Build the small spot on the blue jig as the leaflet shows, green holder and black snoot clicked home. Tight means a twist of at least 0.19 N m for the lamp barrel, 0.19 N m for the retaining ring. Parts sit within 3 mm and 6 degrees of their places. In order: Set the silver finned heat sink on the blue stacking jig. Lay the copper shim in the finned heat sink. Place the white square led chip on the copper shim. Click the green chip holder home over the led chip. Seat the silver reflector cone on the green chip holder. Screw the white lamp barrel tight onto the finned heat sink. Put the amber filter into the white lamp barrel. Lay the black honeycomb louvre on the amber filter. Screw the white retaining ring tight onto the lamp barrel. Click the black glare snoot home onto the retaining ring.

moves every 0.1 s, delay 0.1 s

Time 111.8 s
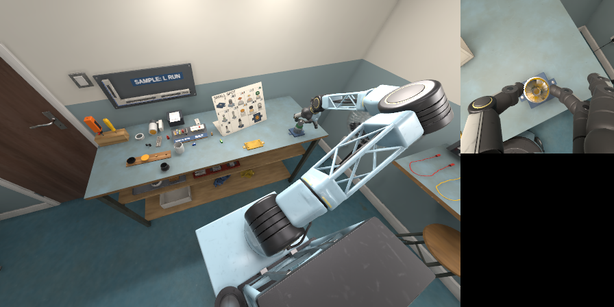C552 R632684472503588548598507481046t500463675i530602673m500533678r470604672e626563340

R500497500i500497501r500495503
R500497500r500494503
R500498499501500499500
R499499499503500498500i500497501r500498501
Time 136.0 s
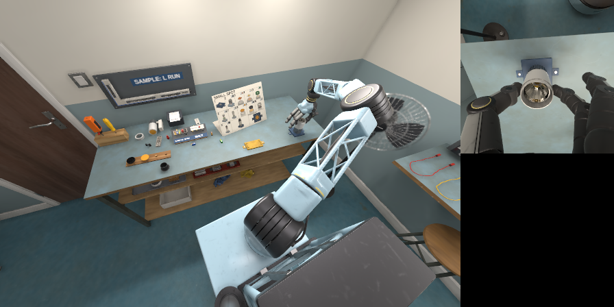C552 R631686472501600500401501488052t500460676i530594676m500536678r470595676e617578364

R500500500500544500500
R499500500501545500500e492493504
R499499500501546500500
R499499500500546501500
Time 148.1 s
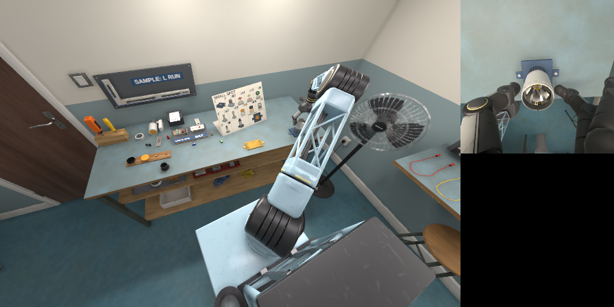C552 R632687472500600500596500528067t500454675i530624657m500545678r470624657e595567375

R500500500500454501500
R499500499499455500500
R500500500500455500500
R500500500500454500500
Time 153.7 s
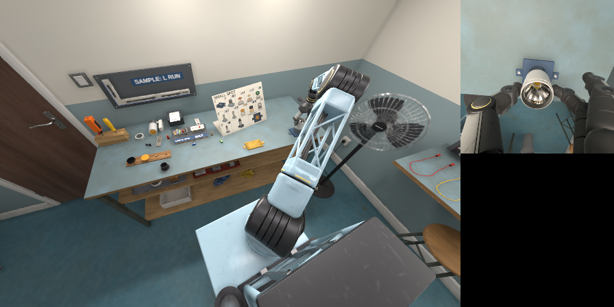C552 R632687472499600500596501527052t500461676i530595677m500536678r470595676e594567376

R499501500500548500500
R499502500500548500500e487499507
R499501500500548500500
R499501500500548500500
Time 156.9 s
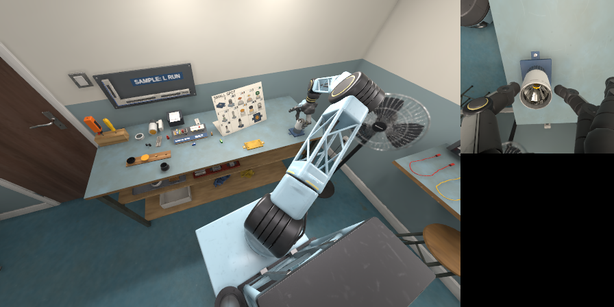C552 R631687472500600500471500596067t500454676i530625657m500544678r470625657e606571369

R500500499500454500500e514507492
R500499499500455500500t500501500
R500500500500465500500t500504500m500496500
R500500500500479500500t500507500m500493500
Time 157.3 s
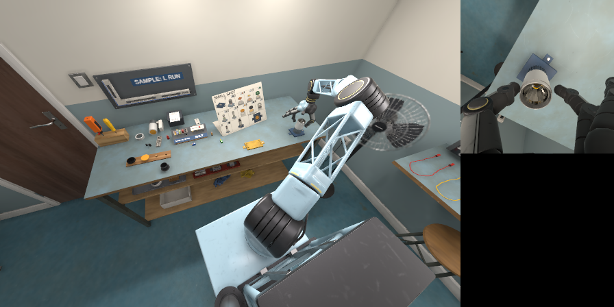C552 R631688472500600500417500556067t500454676i530625657m500544678r470625657e612574367

R499499500500491500500t500510500m500490500
Rt500502500m500499500
R500500500500500500500t500505499i500497503m500492499r500497503
R499500500t500514496i500494505m500478494r500493506
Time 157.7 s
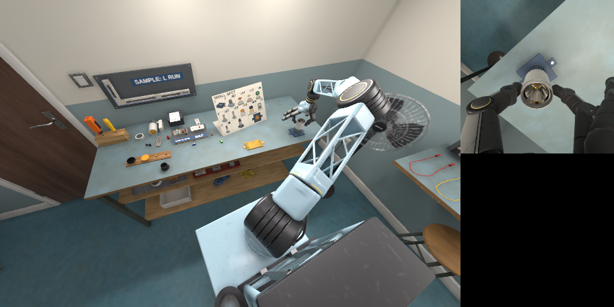C552 R631688472500600500408500538055t500459676i530625657m500538678r470625657e613575366

Rt500524493i500493506m500465488r500493506
Rt500524493i500492506r500492506
Rt500527492i500492506m500464487r500492506
Ri500492506r500492506
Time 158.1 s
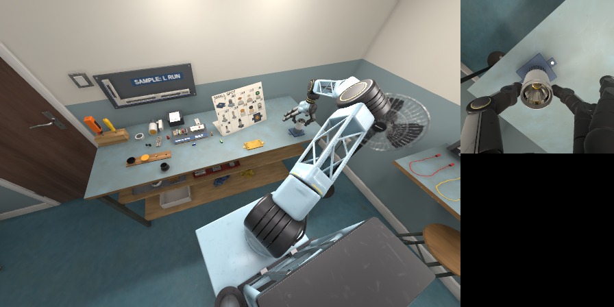C552 R631688472500600500408500538051t500461675i530617663m500535677r470617663e613575366

R499498500i500492505r500492505
Rt500526493i500492505r500492505
Ri500492505r500492505
Ri500492505r500492505
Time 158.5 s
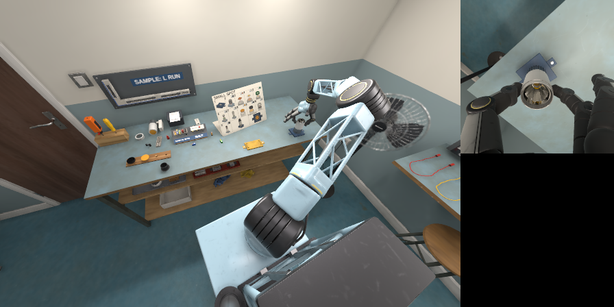C552 R631688472500600500408500538051t500461675i530607670m500535677r470607670e613575366

R499499500500504500500i500492504m500463487r500493504
R499499500500520500500
R499499501500536500500
R500499501501544500500i500497501r500498500e491495505
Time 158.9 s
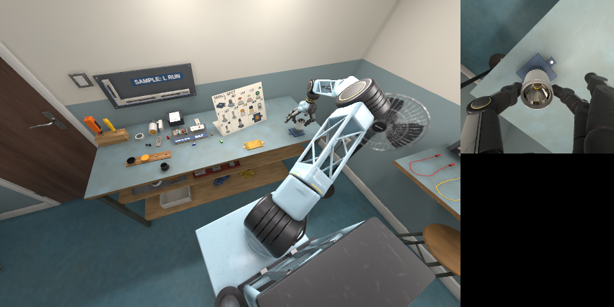C552 R631688472501600500413501549051t500461675i530598675m500535677r470599675e611574367

R500499500501547500500
R500500499501547501500r500498501
R499500500500547501500
R500501500500547500500
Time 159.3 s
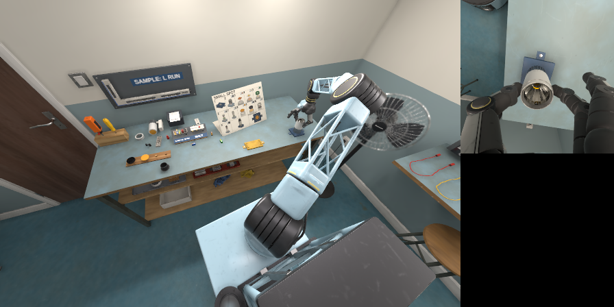C552 R631687472501600500462501593051t500461675i530595676m500536677r470597675e607571369

R500501500501547500500e490495506
R499501500501546500500
R500502500500546500500
R499502500500547500500
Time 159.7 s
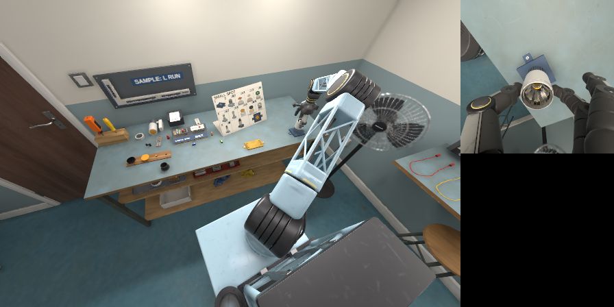C552 R631688472500600500530500595051t500461675i530595676m500536677r470596676e602569372

R499502500501547500500
R499503500501546500500e490497506
R499503500500546501500
R499503500500540501500
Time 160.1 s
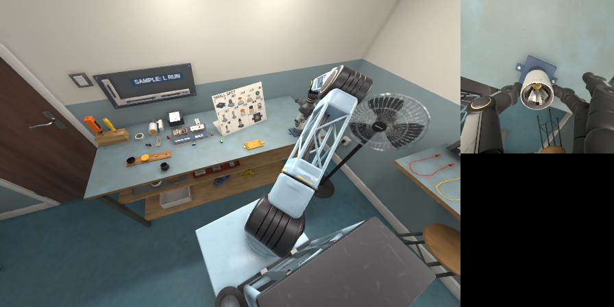C552 R632688472500600500584500555051t500461675i530595676m500536677r470596676e596567375

R499503500500523500500
hold
hold
Rt500522495m500468490r500499500
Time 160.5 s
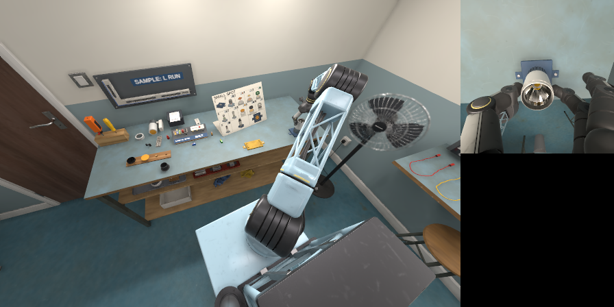C552 R632688472500600500598500522051t500461675i530595676m500536677r470596676e593566376

Rt500509498m500486497
Rt500499500m500500501r500501500
Rr500501500
Rt500499500m500499500
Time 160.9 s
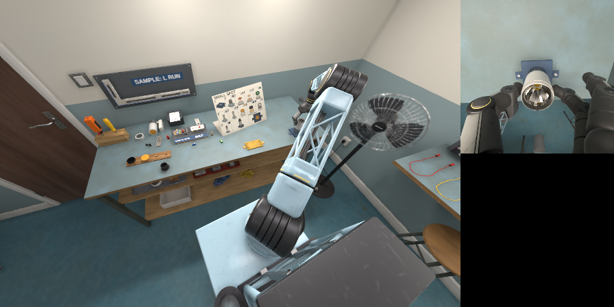C552 R632688472500600500598500522053t500461675i530595676m500538678r470595676e593566376

Rt500499500m500499499
Rt500498500m500500499
Rt500493500i500507497m500505499r500507497
Ri500516491m500506500r500516491
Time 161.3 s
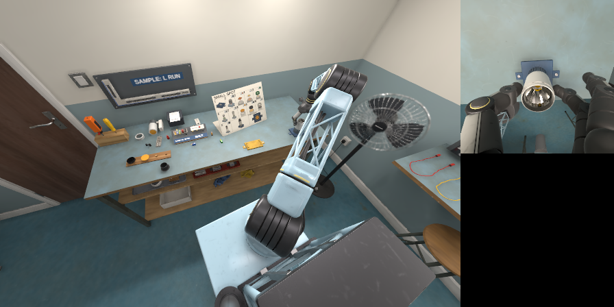C552 R631689472500600500598500521058t500459675i530595676m500540678r470596676e593567376

Rt500496500i500517490r500520487
Ri500516490m500502501r500516489
Ri500512491r500511491
Ri500511492r500508493
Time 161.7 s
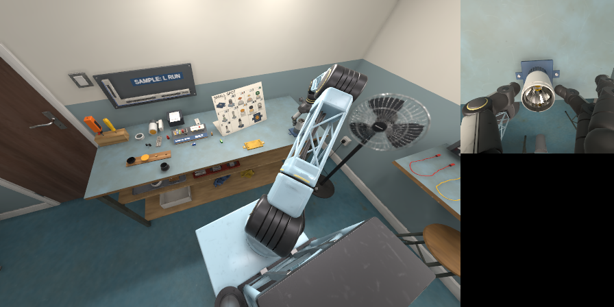C552 R631689472500600500598500521068t500454675i530615665m500545678r470618663e593567376

Ri500508494m500499500
Rt500499501r500505496
Ri500501499
R500495500r500505496
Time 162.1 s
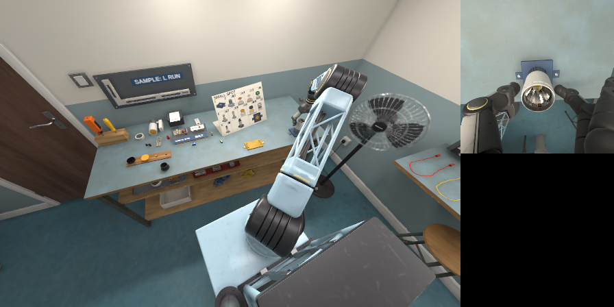C552 R631689472500600500598500521068t500453676i530624657m500545678r470620661e593567376

R500489500i500501499r500504496
R499477500i500502498
R499466499
R497457499
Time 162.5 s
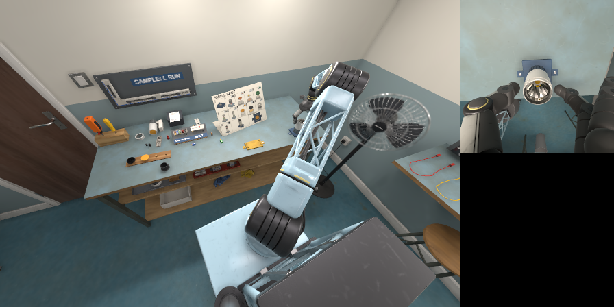C552 R631682472500600500598500521068t500453676i530623659m500545678r470624657e592564375

R493453498t500501500i500502498m500499500
R479461494500498501500t500503499i500501498m500495499r500499501e491474486
R464474490501497502500t500501500i500503497m500499500r500500501
R453490487501496502500i500504496
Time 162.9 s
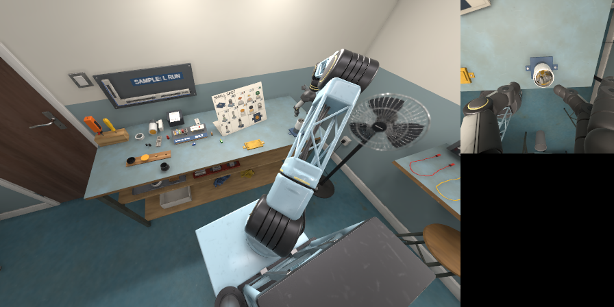C552 R625665470499600501597501523064t500454676i530621660m500542678r470625657e589554370

R447500487501496503500i500503497
R445506486501496503500i500503497
R446507486501495503500r500501499e485480489
R445507486502495502500i500503497e486482489
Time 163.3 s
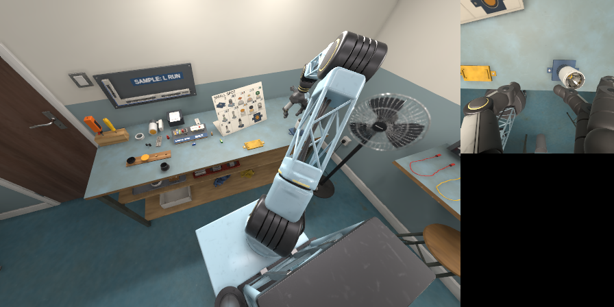C552 R603665465496600503596503528065t500454676i530620661m500543678r470624658e581542364

R446507486502496502500
R446507485501496503500
R445506486501496503500i500503497
R446507486502496503500i500503497
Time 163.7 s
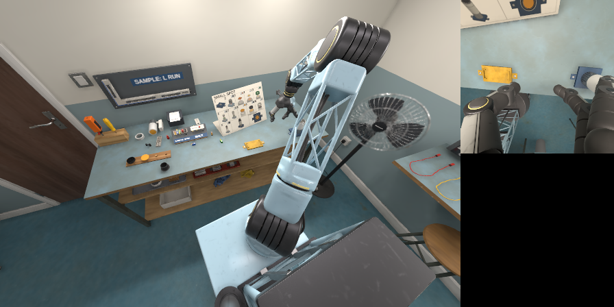C552 R580668459493600505594505535066t500454676i530619662m500543678r470624658e574535360

R445507486502495502500i500506494e486489494
R446507486502495502500
R446507486502496503500
R445507485501496503500
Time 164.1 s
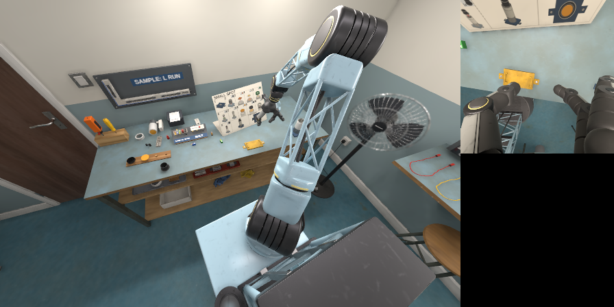C552 R557671453490599508591506541066t500454676i530618662m500543678r470623658e567530357

R446506485501496502500
R445507486502496502500
R445507486502495502500e484495500
R446507486502495502500e485497500
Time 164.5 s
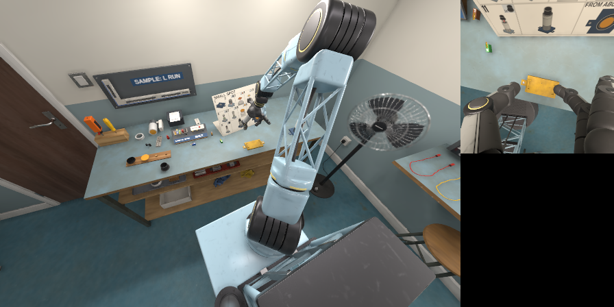C552 R534674447486599510588508546066t500454676i530619662m500543678r470623658e558527357

R446507486502496502500e483497501
R445507486502496503500e480498502
R445507486503496503500e479498502
R446507486503496502500e478499503
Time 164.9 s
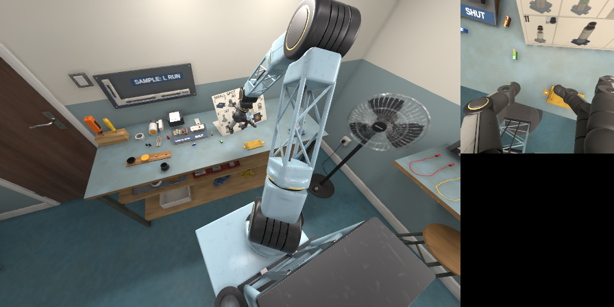C552 R511677441483598512585509552066t500454676i530619662m500543678r470623658e551526357

R447507485502496502500
R464504490501497501500
R485502496
hold
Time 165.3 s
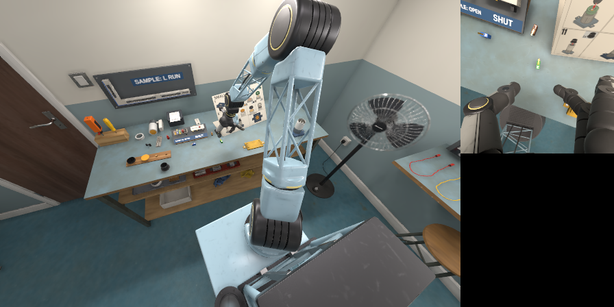C552 R493680436481597513582508556066t500454676i530619662m500543678r470623658e542525358

R501500500500500501500
hold
R499500500
R483502496501498501500
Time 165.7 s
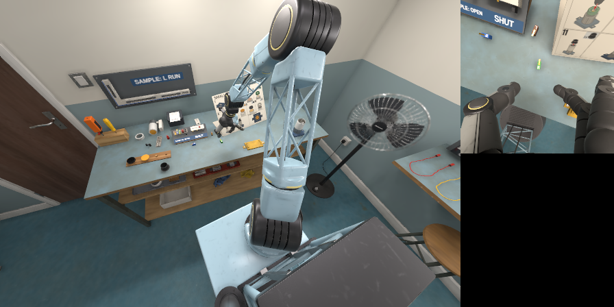C552 R493680436480597513582509556066t500454676i530619662m500543678r470623658e541525358

R461505490502497501500
R446507486503496501500
R444507485503496501500
R446507485503496502500
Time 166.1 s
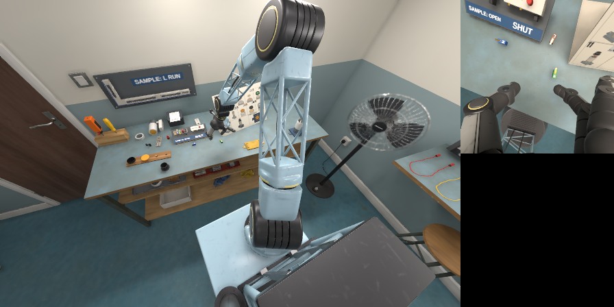C552 R476682432478596515579508560066t500454676i530619662m500543678r470623658e534526359

R446507486503496502500
R445507485502495502500e469506502
R445506485502496502500e468506501
R446506486503496502500e465506499
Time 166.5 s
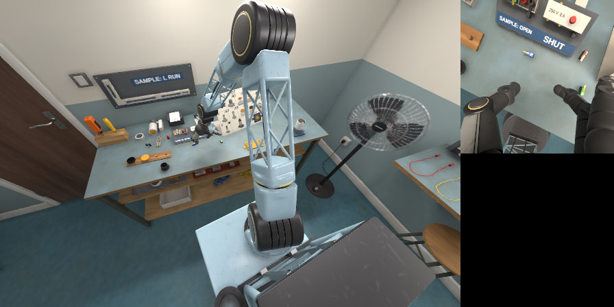C552 R453685426475595517575508565066t500454676i530619662m500543678r470623658e520527360

R445507485503496501500e462507497
R445507485503496501500e461508495
R446506486503496502500e460508493
R446506486504496502500e460508492
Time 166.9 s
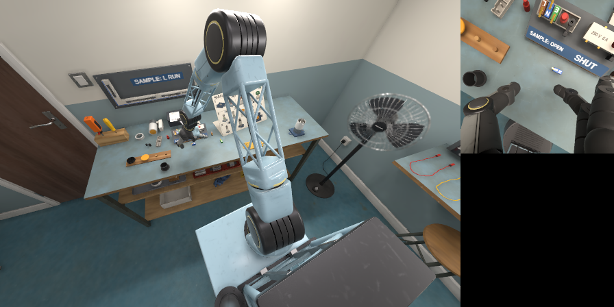C552 R430688419472594519571507570066t500454676i530619662m500543678r470623658e504530359

R445507486504496502500e460510491
R446507485503496502500e460511489
R446507485503496502500e460512488
R446507485503496501500e460513487
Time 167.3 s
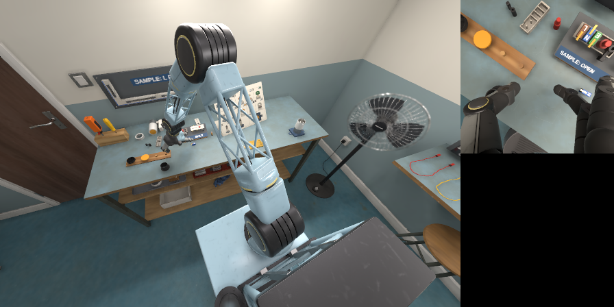C552 R407691413469593521567505574066t500454676i530619662m500543678r470623658e487535355

R446507485503496501500
R446507485504496502500
R445506485504496502500
R446506486504496501500
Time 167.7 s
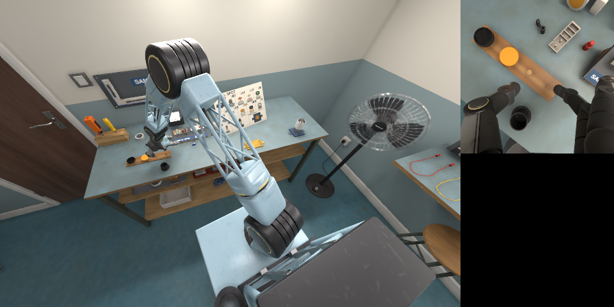C552 R384694407466591524562503578066t500454676i530619662m500543678r470623658e470541349

R448506487503496501500
R458505489503497502500
R472504492
R485501495501499501500
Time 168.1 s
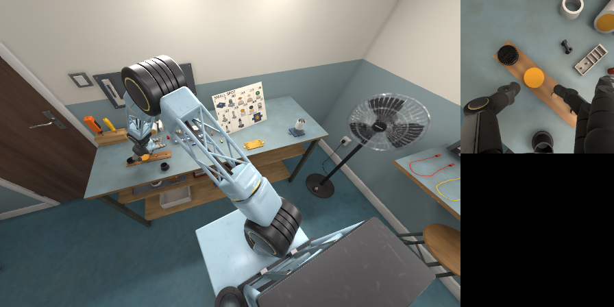C552 R364696402463590525558501581066t500454676i530619662m500543678r470623658e456548343

hold
hold
hold
hold
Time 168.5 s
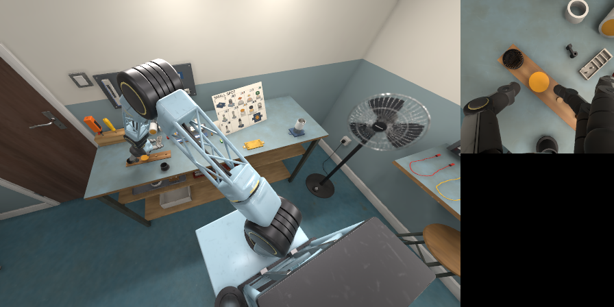C552 R361696402463589525557500582066t500454676i530619662m500543678r470623658e453550341

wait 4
R501500500
hold
hold
hold
R500506503501500500500
R498513505
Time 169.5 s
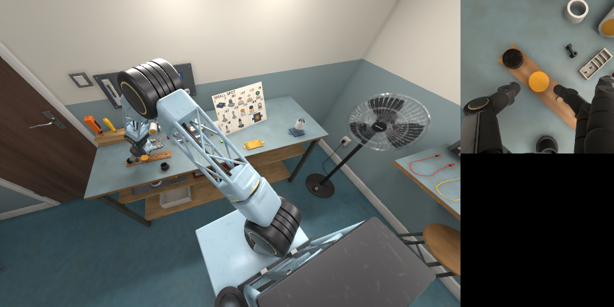C552 R362697402463589526558500582066t500454676i530619662m500543678r470623658e454549342

R496520506
R494521506500501500500
R495516504
R497509502
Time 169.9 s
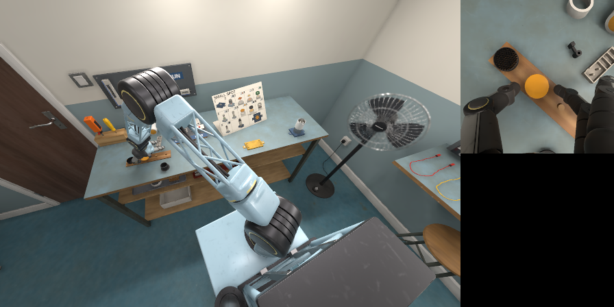C552 R360705404463589526558500581066t500454676i530619662m500543678r470623658e450555343

R499503501
hold
R500502500
Rt500502500m500499501
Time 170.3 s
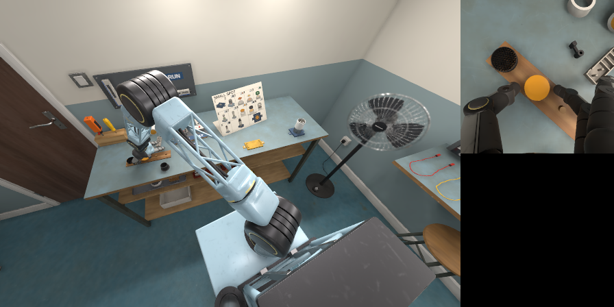C552 R359706405463589527558499581065t500454676i530619662m500543678r470623658e448557343

Rt500505500m500495501
Rt500509500m500492501
Rt500511500m500489500
Rt500513500m500487500
Rt500504499m500496499r500501499
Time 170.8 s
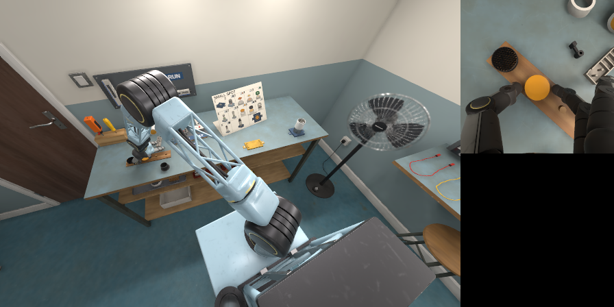C552 R359706404463589527558499581055t500459676i530619662m500538679r470623658e448557343

R501502502500500500500t500507498i500503497m500493498r500499501
Rt500509498i500499501m500489497r500494505
R501502501i500495504r500491507
Rt500509498i500494504m500489497r500491507
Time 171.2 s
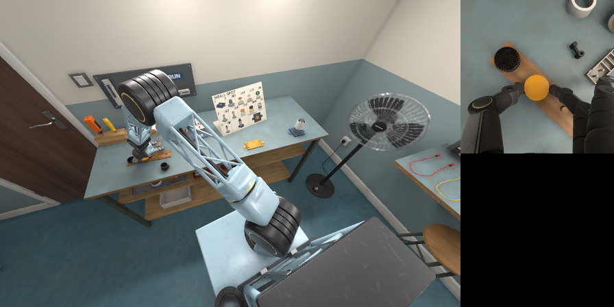C552 R359706405463589526558500581047t500462676i530617664m500533678r470621660e449557344

Rt500509498i500494504r500492506
Ri500494504r500492505
Ri500492505r500492505
Rm500491498r500493504
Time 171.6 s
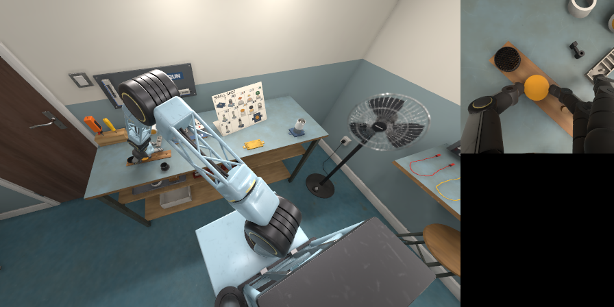C552 R359706405463589526558500581046t500462676i530610669m500532677r470610669e449557344

R501499501t500507499i500495503m500493499r500492504
R501495500t500506499i500497502m500494499r500494504
R501489500t500504500i500499500m500498500r500495502
R500485500i500504497r500502499
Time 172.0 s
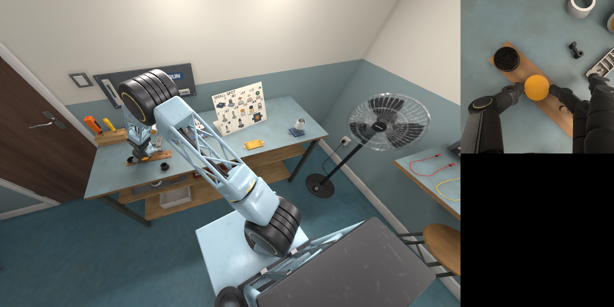C552 R359705405463589526558500582046t500463676i530603673m500533678r470603672e449556344

R500487500t500503499i500506496r500506496
R500492499i500507496m500496499r500508495
R500496500i500506496r500507496
hold
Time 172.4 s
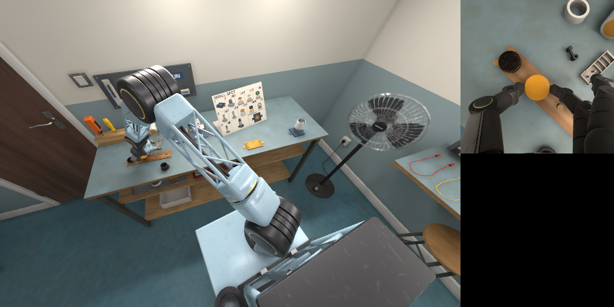C552 R359700404463589527558500581047t500463676i530608670m500534678r470607670e451553342

Ri500503498r500503498
hold
hold
R506492501499503500500
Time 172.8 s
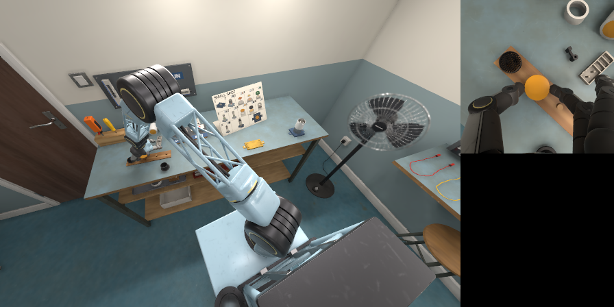C552 R359700405463589527558500581047t500463676i530613667m500534678r470612667e451553342

R514483503499507499500e508485494
R527474506498510499500e513477490
R539472509497512498500e518473488
R547474510497513498500e522472490
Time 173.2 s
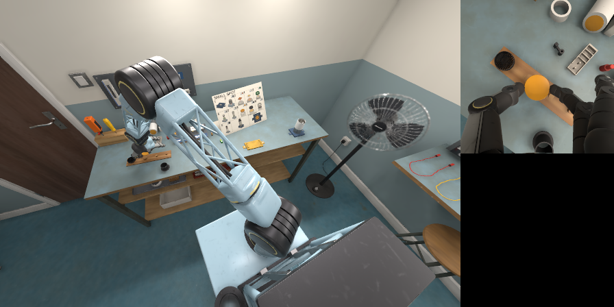C552 R367692407467590529567501575047t500463676i530613667m500534678r470612667e454548340

R551479511498512498500
R552484512498510498500
R553487513498508498500
R554488513499507499500
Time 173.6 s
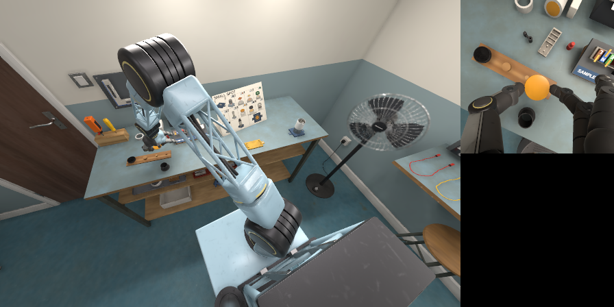C552 R389684411474591531578501563047t500463676i530613667m500534678r470612667e464537337

R555489512499507499500
R555491512499507499500
R555492513499506498500
R555492513499506498500
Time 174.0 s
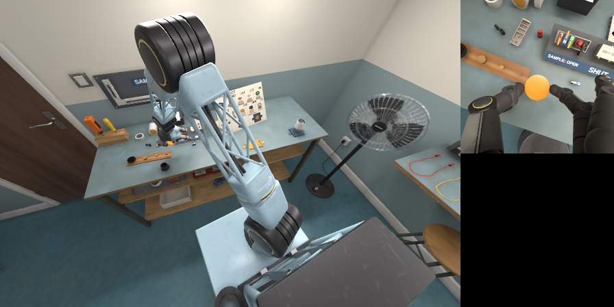C552 R412680417477592532584502555047t500463676i530613667m500534678r470612667e475529337

R555492512499506499500
R555493512499506499500
R555494513500506499500e530489505
R554495513500506499500e530490505
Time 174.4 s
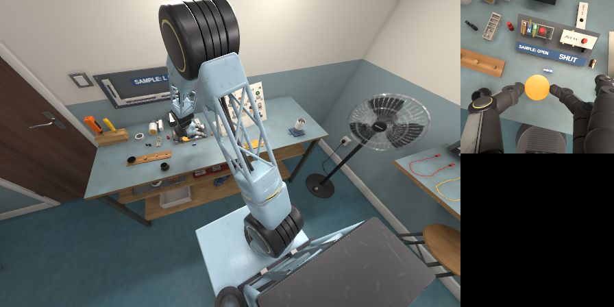C552 R435676422481593533588501547047t500463676i530613667m500534678r470612667e487523338

R554494512499505499500e530491504
R555495512499505499500e530492503
R555495513500505499500
R555496512500505499500
